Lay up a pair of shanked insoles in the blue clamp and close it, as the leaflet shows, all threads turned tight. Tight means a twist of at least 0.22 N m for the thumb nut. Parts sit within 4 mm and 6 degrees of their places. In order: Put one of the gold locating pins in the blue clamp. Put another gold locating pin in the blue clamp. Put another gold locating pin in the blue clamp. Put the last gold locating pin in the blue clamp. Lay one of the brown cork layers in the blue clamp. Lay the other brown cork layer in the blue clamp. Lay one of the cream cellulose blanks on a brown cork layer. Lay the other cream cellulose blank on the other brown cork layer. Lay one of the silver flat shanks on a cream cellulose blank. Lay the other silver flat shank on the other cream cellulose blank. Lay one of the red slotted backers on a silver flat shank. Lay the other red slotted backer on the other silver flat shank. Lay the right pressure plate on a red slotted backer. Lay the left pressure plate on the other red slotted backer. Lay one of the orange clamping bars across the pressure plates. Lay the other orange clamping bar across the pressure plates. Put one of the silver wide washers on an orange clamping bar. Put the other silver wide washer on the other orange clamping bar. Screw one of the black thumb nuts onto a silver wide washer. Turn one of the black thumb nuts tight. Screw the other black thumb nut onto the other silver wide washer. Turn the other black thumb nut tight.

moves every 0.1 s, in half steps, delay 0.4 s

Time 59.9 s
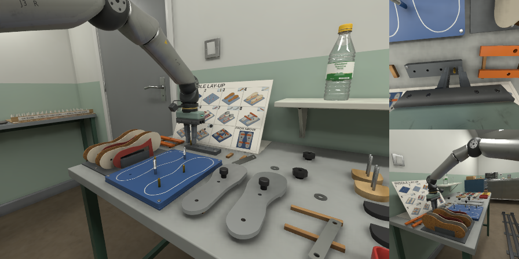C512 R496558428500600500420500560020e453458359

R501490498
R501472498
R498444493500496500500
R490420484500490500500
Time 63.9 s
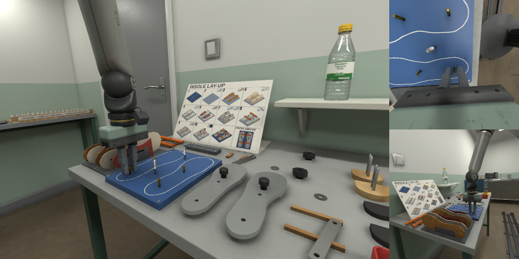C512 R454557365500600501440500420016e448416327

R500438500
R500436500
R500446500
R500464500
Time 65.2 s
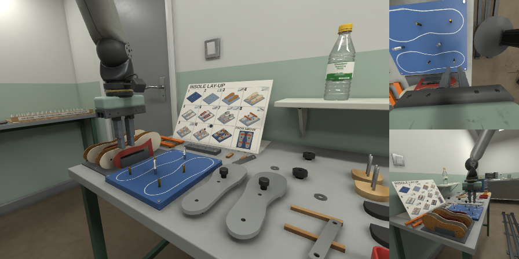C512 R454540365500600501440500420016e442407314

B500454501
B500447501
B500442500
B500437500
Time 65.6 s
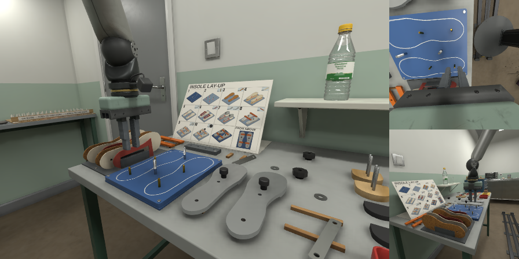C512 R460540360500600501440500420016e447407310

B500434501
B500433501
B500433500
B500434500
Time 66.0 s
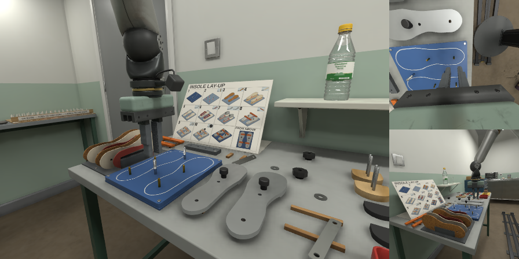C512 R478540347500600501440500420016e465407296

B499438500
B499442501
R500500500 B500447501
B500454500
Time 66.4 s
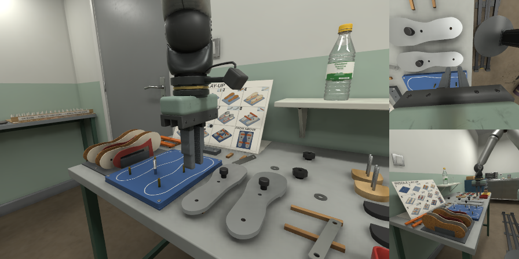C512 R501540329500600501440500420016e489407278

B500463500
B500471500
B500481500
B500490500
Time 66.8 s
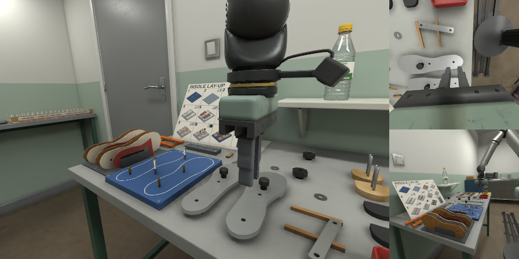C512 R522540313500600501440500420016e510407262

hold
hold
hold
hold
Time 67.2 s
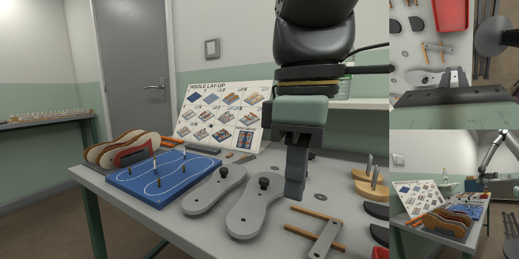C512 R533540305500600501440500420016e520407254

R496500502501498498497
R479502514503492490500
R458502528506484479500
R438502540508476471500e426486546
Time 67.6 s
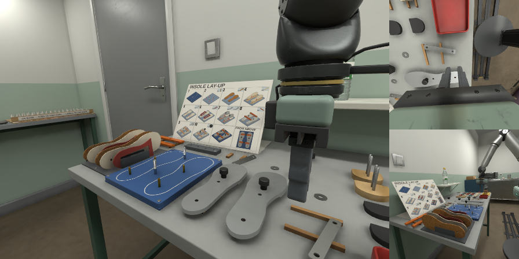C512 R533540305500600501440500420016e521407254

R426502546510470465500e419490548
R423502549510470465500e416496551
R423502549510472465500e418504552
R425500550510474465500
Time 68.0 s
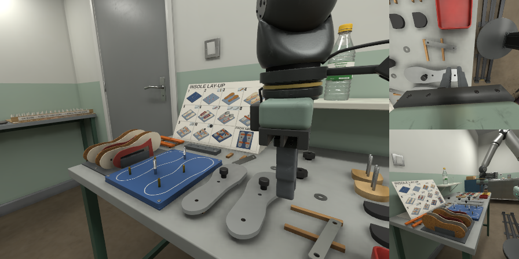C512 R528540308508600503446507416013e515405258

R415500555510472462500
R405500562511470457500
R397500566510470455500
R395498565508470455500
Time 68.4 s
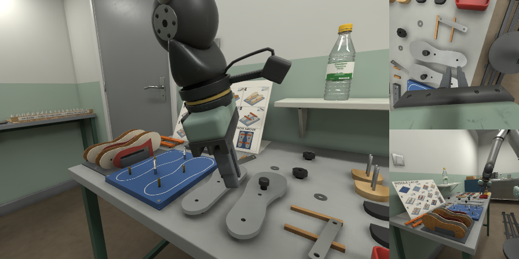C512 R512541318532594515470525408013e497404269

R395498565508470455500
R396498563509470456500
R394496564509472456500
R394496564509472453500
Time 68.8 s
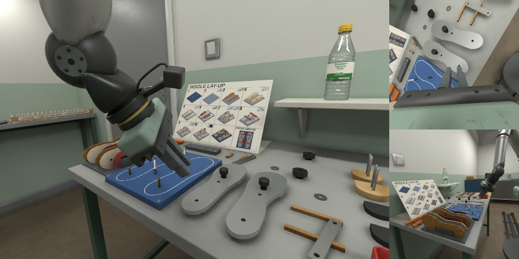C512 R492541331554578531500536407013e480411283

R392496565507470452500
R392496565507470452500
R391496564508470451500
R389496563510470449500
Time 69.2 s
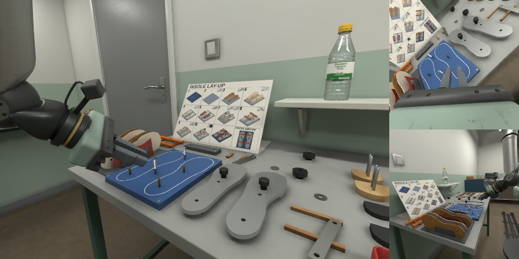C512 R468540345568555549533536413013e459425295

R392504562508472448500
R396516561507476449500e426606497
R419550551506484464500e445616502
R451586540504492482500e464624507
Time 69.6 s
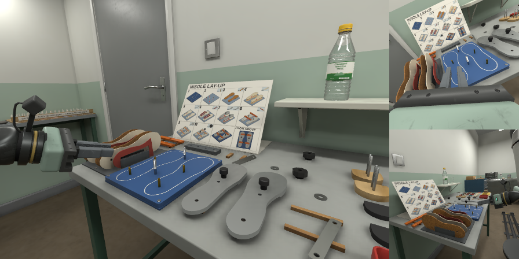C512 R444539359570526567562523425013e438443299

R486580540501496493500
R518548545
R532518546
R530506539
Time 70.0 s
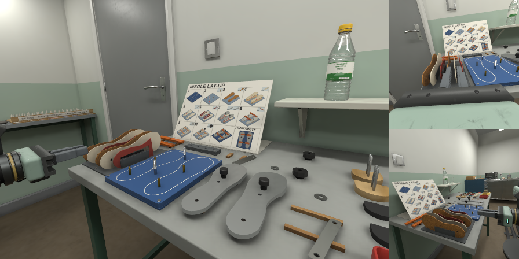C512 R422544371562499578578502438013e421466298

R520502523
hold
R502500501
hold
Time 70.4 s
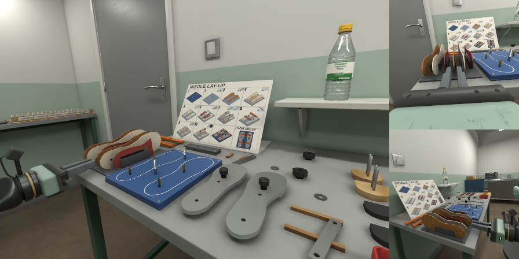C512 R423555380561496579579500439013e421480301

R500500500500500500487
hold
R500500500
hold
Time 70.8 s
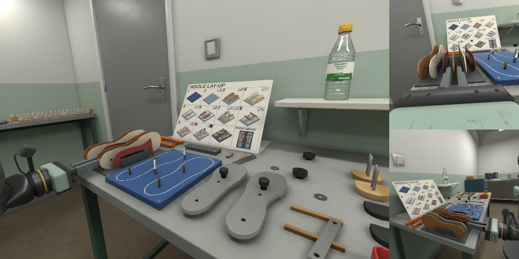C512 R425555383561497579579500439013e422481302

R500498500
R500482500
R500460500500498500500
R500434500
R500416500e513422493
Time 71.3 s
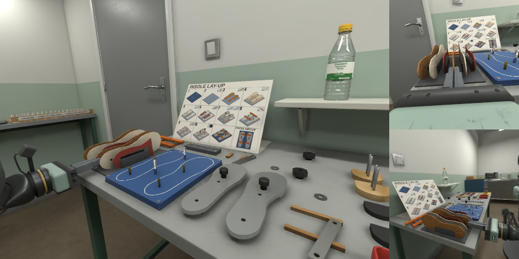C512 R425555383561497579579500439002e422481302

R509406492495502493500e520412491
R522406485488502486500
R540436468478502473500
R557476453467504458500
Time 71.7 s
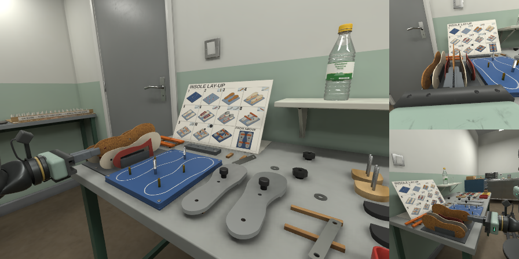C512 R425545383560497580580500440002e423472301

R565502447462504452500
R566506445460504453500
R567506444460504453500
R567508444460504453500
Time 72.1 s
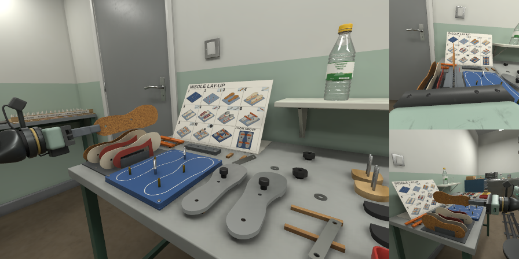C512 R432529378560498580578480441002e427453298

R568506447462504452500
R568506447462504452500
R566506445460504453500e511486499
R566508445460504453500
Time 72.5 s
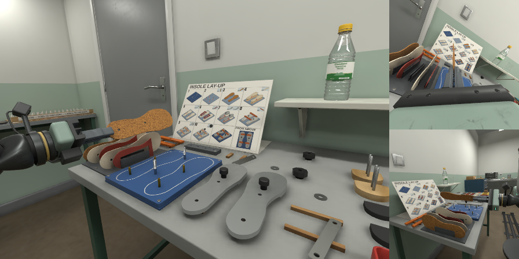C512 R446530366561499579561437452002e429446295

R568518447460504453500
R565532447462502455500
R548558459472502465500
R529580477483502479500
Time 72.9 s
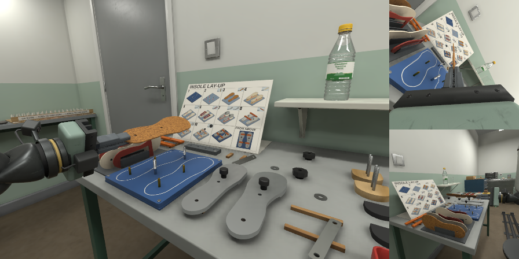C512 R461531354563500578531409475002e430442294

R512580492492502491500
R505564497
R500538497
R498514499
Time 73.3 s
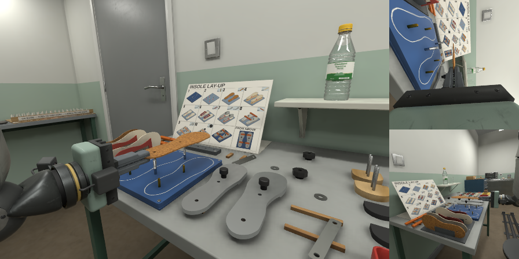C512 R473541344564499577502400498002e429448297

hold
hold
hold
R499504502
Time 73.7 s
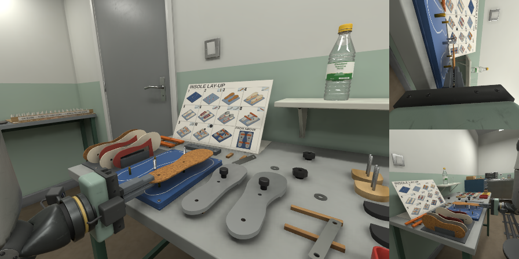C512 R474552343565500576499400500002e426462301

R500508503
R500510500496500502500
R500510500495500503500
R500508500495500503500
R499508502495500503500
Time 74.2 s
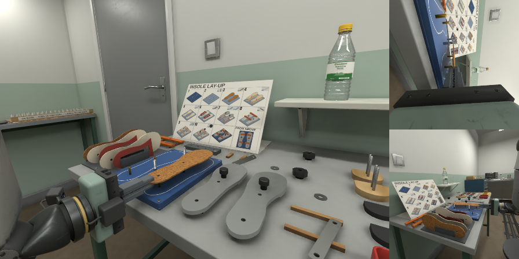C512 R474553343565500576500400500002e426463301

hold
R500502500499500502500
hold
hold
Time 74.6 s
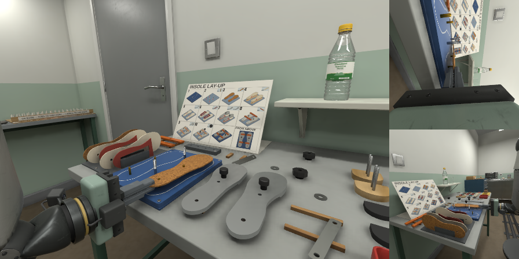C512 R474555344565504576502400504002e427463301

hold
R500500500500500500510
R500500500500500500509
hold
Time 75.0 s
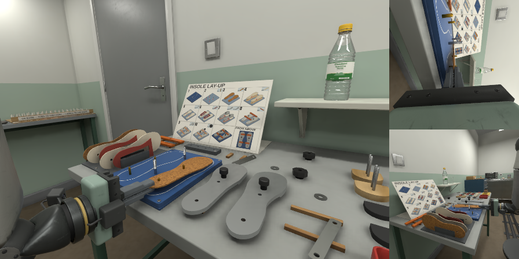C512 R474555344565506576503400505002e427462301

R500500500
R497500498
R492500488
R483500479
R477500471
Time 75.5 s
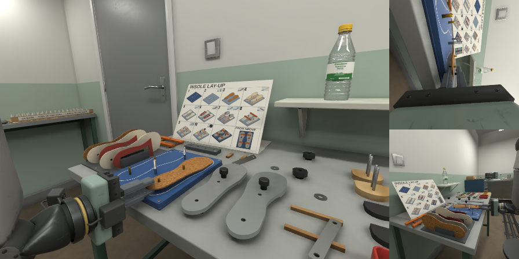C512 R474555344565506576503400505011e427462301

R466500478505500507500
R441500507519500521500
R420500536530500534500e492500494
R414500557536498541500e496506499
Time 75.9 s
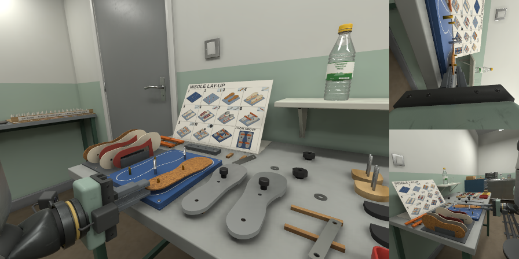C512 R471555340565506576503400505011e426462300

R415500565539498544500e496508499
R414502567539498544500e493518499
R414502567539498544500
R414498567539498544500
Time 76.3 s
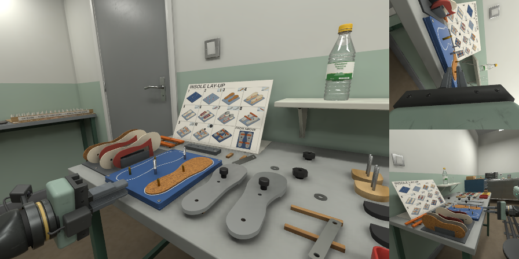C512 R457555344563505577521403489011e423462298

R414500567539498544500
R414500567539498544500
R414500567539498544500
R414500567539498544500
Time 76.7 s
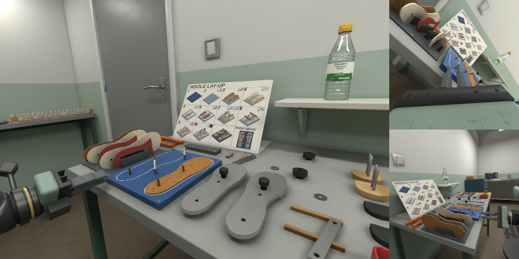C512 R439556358562503579552423462011e421466298

R415502568538498543500e491568498
R417502569538498543500
R434502568534498537500
R473500560521496525500
